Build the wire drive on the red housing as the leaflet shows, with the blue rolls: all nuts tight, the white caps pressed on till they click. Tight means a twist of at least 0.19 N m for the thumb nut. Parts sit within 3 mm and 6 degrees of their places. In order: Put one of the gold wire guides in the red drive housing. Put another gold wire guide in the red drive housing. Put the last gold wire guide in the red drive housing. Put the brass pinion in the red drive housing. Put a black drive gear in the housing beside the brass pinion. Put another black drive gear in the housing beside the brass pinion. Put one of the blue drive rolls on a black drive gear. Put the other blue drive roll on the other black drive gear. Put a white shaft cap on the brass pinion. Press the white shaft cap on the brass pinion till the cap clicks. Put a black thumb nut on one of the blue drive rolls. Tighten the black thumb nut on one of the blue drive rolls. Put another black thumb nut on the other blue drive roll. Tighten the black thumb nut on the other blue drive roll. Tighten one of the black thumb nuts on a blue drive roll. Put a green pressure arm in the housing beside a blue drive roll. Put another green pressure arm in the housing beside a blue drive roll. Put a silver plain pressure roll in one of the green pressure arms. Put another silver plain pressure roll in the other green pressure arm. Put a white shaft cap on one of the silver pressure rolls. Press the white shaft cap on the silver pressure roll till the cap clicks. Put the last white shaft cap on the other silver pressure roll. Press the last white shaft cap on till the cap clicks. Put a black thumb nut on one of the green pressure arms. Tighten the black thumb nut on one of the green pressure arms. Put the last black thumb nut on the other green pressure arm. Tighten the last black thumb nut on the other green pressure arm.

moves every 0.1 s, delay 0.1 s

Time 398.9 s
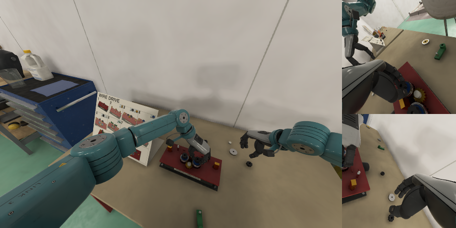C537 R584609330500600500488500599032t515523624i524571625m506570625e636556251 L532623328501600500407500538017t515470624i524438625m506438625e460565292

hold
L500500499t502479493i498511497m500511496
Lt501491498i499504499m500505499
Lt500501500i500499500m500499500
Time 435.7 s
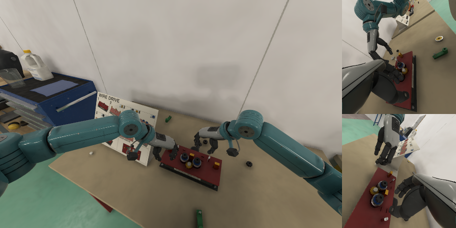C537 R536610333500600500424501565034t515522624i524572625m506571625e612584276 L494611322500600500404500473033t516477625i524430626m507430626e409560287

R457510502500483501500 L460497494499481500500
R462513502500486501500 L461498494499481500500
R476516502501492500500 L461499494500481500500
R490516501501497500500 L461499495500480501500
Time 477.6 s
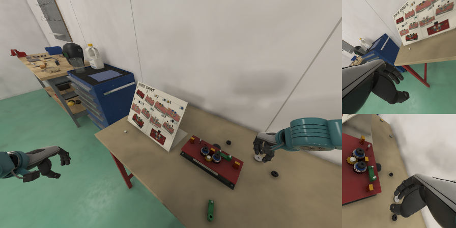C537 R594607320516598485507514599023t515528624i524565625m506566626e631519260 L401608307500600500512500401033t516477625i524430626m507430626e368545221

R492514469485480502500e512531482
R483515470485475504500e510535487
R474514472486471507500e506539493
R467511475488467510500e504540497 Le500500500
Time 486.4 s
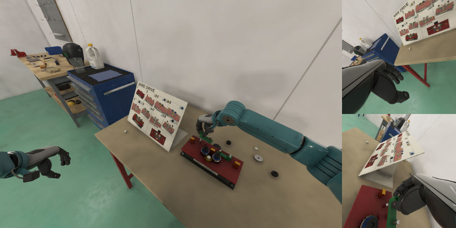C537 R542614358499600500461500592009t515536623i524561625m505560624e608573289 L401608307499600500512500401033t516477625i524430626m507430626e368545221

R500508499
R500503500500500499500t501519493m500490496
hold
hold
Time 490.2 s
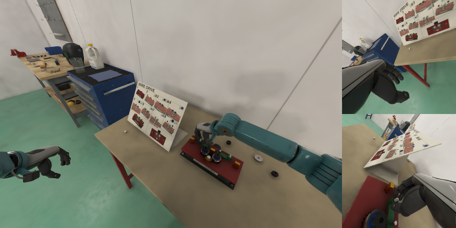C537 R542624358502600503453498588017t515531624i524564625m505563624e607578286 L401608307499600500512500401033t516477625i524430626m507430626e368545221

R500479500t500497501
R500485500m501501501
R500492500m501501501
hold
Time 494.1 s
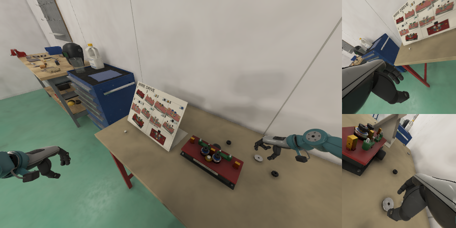C537 R620635345499600500447500585031t515515624i515578625m506544574e633560260 L401608307499600500512500401033t516477625i524430626m507430626e368545221

hold
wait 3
R500506501
R500512502
R499517502
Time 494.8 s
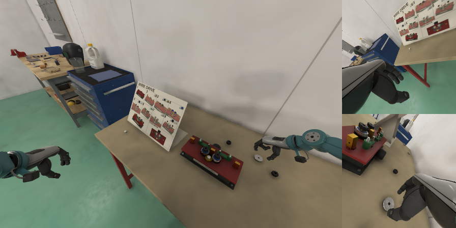C537 R620636345500600500447500585031t515515624i515578625m506544574e632561260 L401608307499600500512500401033t516477625i524430626m507430626e368545221

R500519501501500499500e496508505
R500517500
R500513500
R500508500
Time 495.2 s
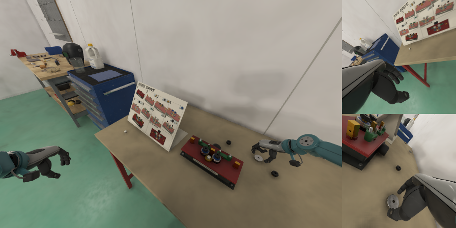C537 R620643345500600501447500585031t515515624i515578625m506544574e631564262 L401608307499600500512500401033t516477625i524430626m507430626e368545221

R500503500
hold
hold
hold
Rt500506500i500495500
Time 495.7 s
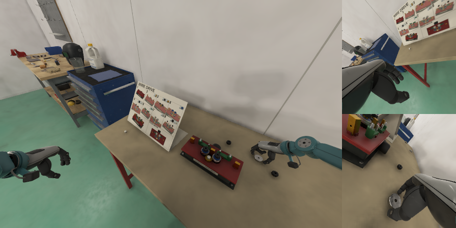C537 R620645345500600501447500585031t515515624i515578625m506544574e630566262 L401608307499600500512500401033t516477625i524430626m507430626e368545221

hold
Ri500495500
Rt500505500i500495500
Rt500504500i500495500
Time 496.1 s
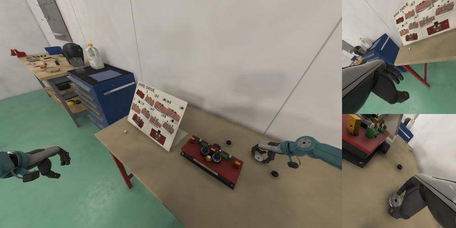C537 R620645345500600501447500585023t515520625i515574625m506543574e630566262 L401608307499600500512500401033t516477625i524430626m507430626e368545221

Rt500504500i500495500
Rt500504499
Rt500511498i501489498m500500498
Rt501518495i502483495m500500497
Rt502519495i503481495m500500497
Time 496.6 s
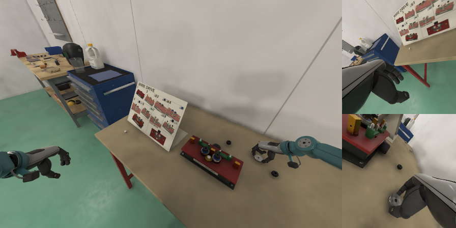C537 R620645345500600501447500585020t515522624i515571626m506543574e630566262 L401608307499600500512500401033t516477625i524430626m507430626e368545221

R500495500500499500500t502521495i503480495m500500497
R499485500m500500497
R493473501500497500500t501520495m500500497
R481464502500493500500i502480494m500500497
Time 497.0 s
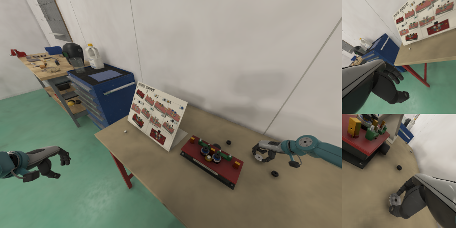C537 R620643345500600501447500585018t516523624i516570626m506543570e631564262 L401608307499600500512500401033t516477625i524430626m507430626e368545221

R468463503500489500500
R457467504500487500500m500500497
R450474505500485500500
R447479505500483501500m500500497
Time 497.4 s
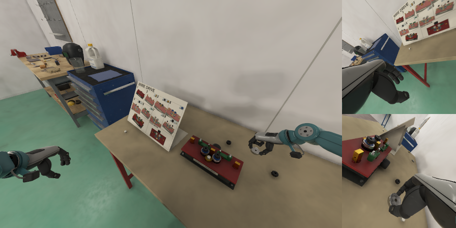C537 R608629346501600501436500577018t516523624i516570625m506543566e632559262 L401608307499600500512500401033t516477625i524430626m507430626e368545221

R446483505499482501500
R445485505500482500500e487509523
R444487505500482500500m500501499e484509526
R443489505500483501500e480511529
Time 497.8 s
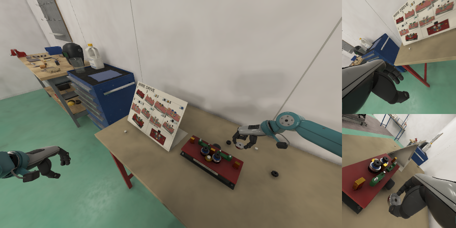C537 R585621348501600501419500558018t516523624i516570625m506543564e628562269 L401608307499600500512500401033t516477625i524430626m507430626e368545221

R444492506500484501500e478512528
R445494505500486500500
R452496504500489500500
R463500503500493501500
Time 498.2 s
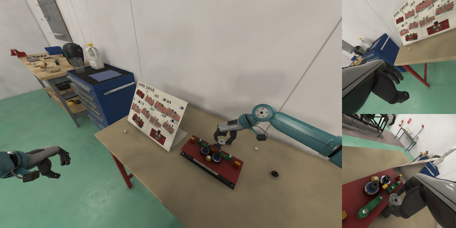C537 R562617350500600501407500538019t516523624i516570625m506544563e619567281 L401608307499600500512500401033t516477625i524430626m507430626e368545221

R477505502500496501500
R490510501
R497510500
R500506500
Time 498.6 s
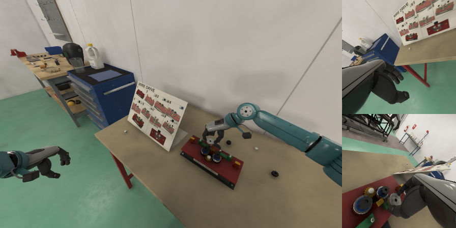C537 R551619351500600500405500531019t516523624i516570625m506544563e613570286 L401608307499600500512500401033t516477625i524430626m507430626e368545221

R500502500
hold
R500500500
hold
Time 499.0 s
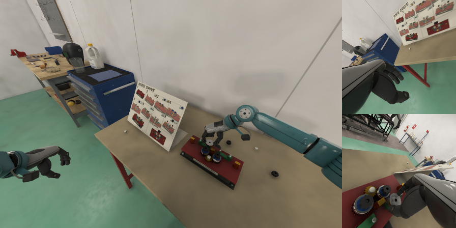C537 R551621351499600501405499531019t516523624i516570625m506544563e613570286 L401608307499600500512500401033t516477625i524430626m507430626e368545221

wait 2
R500500501501500499500
R500501501
hold
R500502500
R500503500
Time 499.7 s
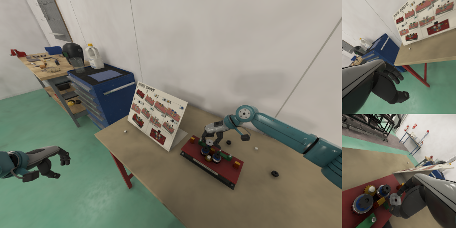C537 R551621351500600501405500531019t516523624i516570625m506544563e613570286 L401608307499600500512500401033t516477625i524430626m507430626e368545221

R500505500
R500507500
R500510500
R500511500
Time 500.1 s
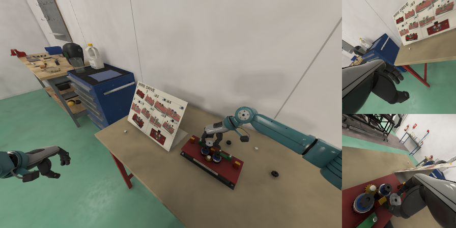C537 R551623351500600501405500531019t516523624i516570625m506544563e612571286 L401608307499600500512500401033t516477625i524430626m507430626e368545221

R500510500
R500506500
hold
hold
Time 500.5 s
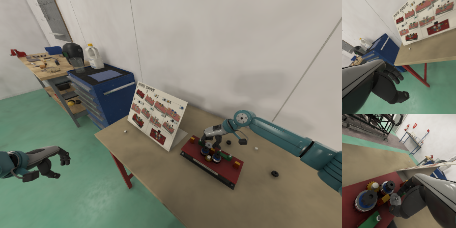C537 R551627351500600501405500531019t516523624i516570625m506544563e611573285 L401608307499600500512500401033t516477625i524430626m507430626e368545221

Rt501510498i501490498
R500500500t501500500i500499500
Rt500499500i500501500
R500498500t500499500i500502500
R500491500t500499500i500502500
R500480500500502500500t500498500i500502500
R502466499500508500500t500496500i500503500m500499504
